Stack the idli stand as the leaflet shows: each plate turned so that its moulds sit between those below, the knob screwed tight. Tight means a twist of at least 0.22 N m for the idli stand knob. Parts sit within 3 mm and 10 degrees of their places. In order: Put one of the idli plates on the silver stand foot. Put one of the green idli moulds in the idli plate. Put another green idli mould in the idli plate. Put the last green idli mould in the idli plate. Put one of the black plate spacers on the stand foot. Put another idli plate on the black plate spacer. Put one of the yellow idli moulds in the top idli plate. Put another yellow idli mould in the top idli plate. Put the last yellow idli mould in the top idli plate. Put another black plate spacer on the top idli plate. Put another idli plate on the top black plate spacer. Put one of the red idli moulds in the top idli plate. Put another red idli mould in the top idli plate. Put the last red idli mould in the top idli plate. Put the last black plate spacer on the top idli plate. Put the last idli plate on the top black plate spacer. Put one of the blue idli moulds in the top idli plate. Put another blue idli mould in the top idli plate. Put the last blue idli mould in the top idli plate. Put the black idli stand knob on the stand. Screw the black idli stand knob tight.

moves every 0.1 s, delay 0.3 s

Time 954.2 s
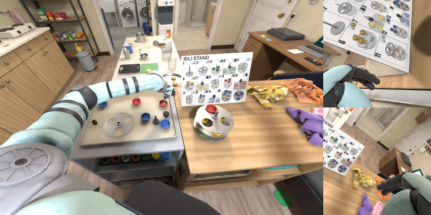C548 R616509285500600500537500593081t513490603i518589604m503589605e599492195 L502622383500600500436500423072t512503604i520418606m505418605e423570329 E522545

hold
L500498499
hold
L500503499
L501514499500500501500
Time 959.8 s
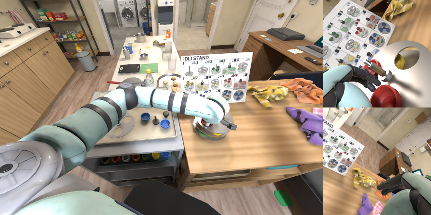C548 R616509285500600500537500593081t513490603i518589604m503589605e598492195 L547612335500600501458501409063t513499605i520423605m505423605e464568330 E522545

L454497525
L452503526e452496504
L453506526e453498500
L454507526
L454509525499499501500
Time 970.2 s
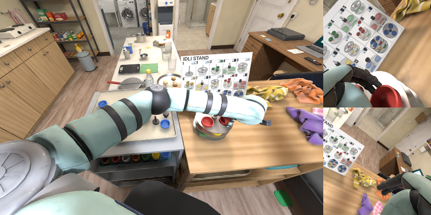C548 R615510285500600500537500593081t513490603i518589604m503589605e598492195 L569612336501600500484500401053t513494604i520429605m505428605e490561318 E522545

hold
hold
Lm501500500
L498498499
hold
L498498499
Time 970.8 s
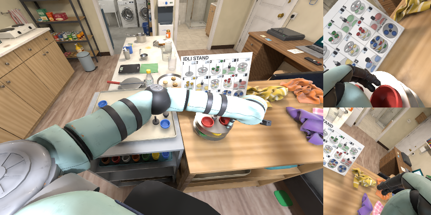C548 R615510285500600500537500593081t513490603i518589604m503589605e598492195 L569612336501600500484500401064t513500604i520423605m505423605e490561318 E522545

Lt500499500
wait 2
L498485499
L496470499500501500500t500497500i500503500m500503500
L489461500500506500500t500491500i500509500m500508500
L480457501500512500500i500508500m500509500
L469460503500516500500t500495500i500502500m500502499
L461465504500518501500t500499500i500502500m500501500
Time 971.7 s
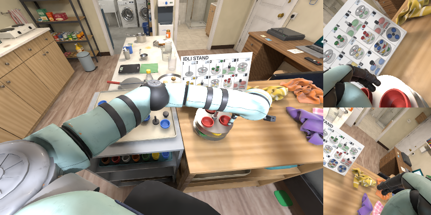C548 R615510285500600500537500593081t513490603i518589604m503589605e598492195 L568604336501600500481500402061t513498604i520424605m506424605e489558320 E522545

L455472505499519501500t500496500i500505500m500505500
L451479505499519501500i500505500m500505500
L449485505499519501500t500496500i500504500m500505500
L448490505499518501500t500496500m500501500
L447495505499519500500t500499500m500501500
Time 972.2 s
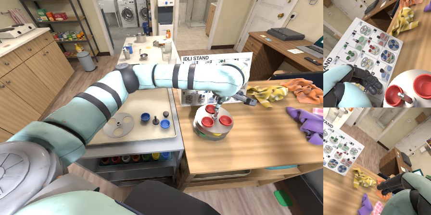C548 R615509285500600500537500593081t513490603i518589604m503589605e598492195 L549585338501600500451500413045t513490604i520432605m506432605e467551332 E522545

L447499505499519500500t500498500i500502500m500502500
L447502505500519501500t500501500i500501500m500501500
L447505505500519501500t500501500
L447507506499519501500t500501500i500499500m500499500
L448508505499519501500e447509476
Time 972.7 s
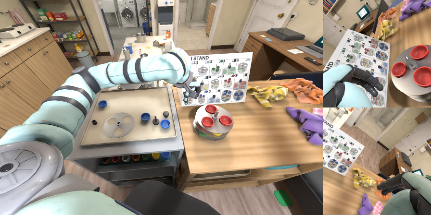C548 R616509285500600500536500593081t513490603i518589604m503589605e599492195 L521582341501600500424501435038t513486604i520435605m506435605e433555334 E522545

L449510505499519500500
L449512505500519500500
L449513505500518500500t500499500
L449515506499518501500
L450516506499519501500
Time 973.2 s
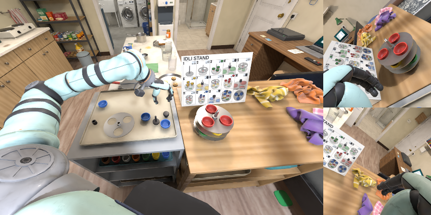C548 R616509285500600500537500593081t513490603i518589604m503589605e599492195 L493587344500600500406500467040t513487605i520435605m506435605e403559322 E522545

L451516505500519500500e479502477
L451517505500519500500e483503480
L451518505500519501500e487504483
L451518505500519501500e491503487
L451519505500519501500
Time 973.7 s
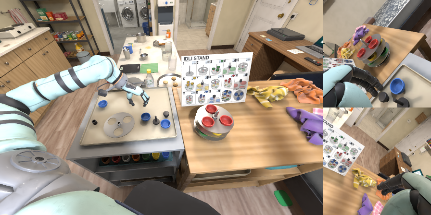C548 R616509285500600500537500593081t513490603i518589604m503589605e599492195 L465596347500600500400500502039t513486605i520435605m506435605e386558307 E522545

L451520505500519501500
L452520505499519501500
L452520504499519501500
L452520504500519501500
L452520505501519501500
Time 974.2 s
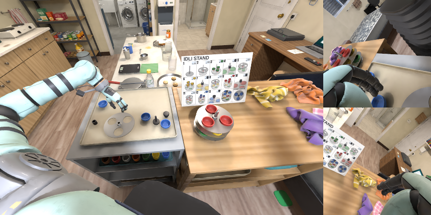C548 R616509285500600500537500593081t513490603i518589604m503589605e599492195 L439607350500600501407500538039t513486605i520435605m506435605e381560300 E522545

L452520504500519501500
L452520504500519501500
L454519504500518502500
L462515503500515502500
L472509502500511501500
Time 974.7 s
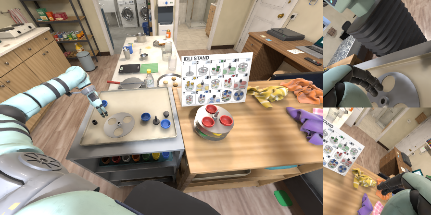C548 R616509285500600500537500593081t513490603i518589604m503589605e599492195 L412618353501600500427501568039t513486605i520435605m506435605e382564301 E522545

L485504500501506501500
hold
hold
hold
L500499499
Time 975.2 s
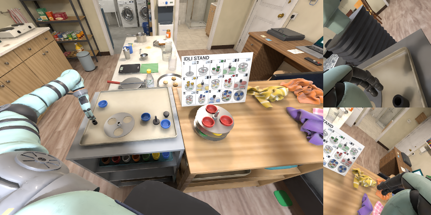C548 R616509285500600500537500593081t513490603i518589604m503589605e599492195 L397624355501600500442500582039t513486605i520435605m506435605e386567305 E522545

hold
Lt500501500i500499500m500501500
Lt500506501i499493501m499508497
Lt500512501i496487501m499522483
Lt500519500i494481500m499527466
Lt500518498i495483498m500519466
Lt500514498i496489498m500508477
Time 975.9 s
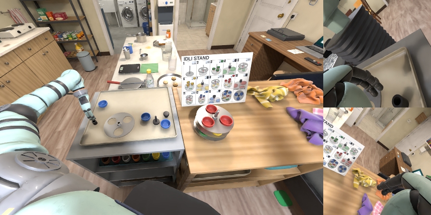C548 R616509285500600500537500593081t513490603i518589604m503589605e599492195 L397624355500600501442500582040t513487605i520433606m505436605e386567305 E522545

Lm501502487
hold
hold
L500502498t500495501i499505501
L499506497t500489502i499511501
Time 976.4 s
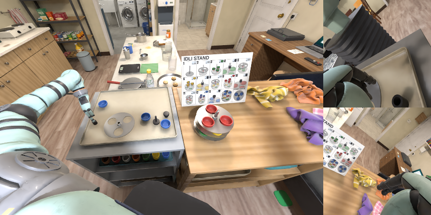C548 R616509285500600500537500593081t513490603i518589604m503589605e599492195 L397624355500600501442500582059t513510603i514412604m505463567e386567305 E522545

L499508496t500484501i500512500
L500507496t500487500i500508499
L500507496t500490500i500507499
L500507496t500490500
L500507496t500494500i500505500
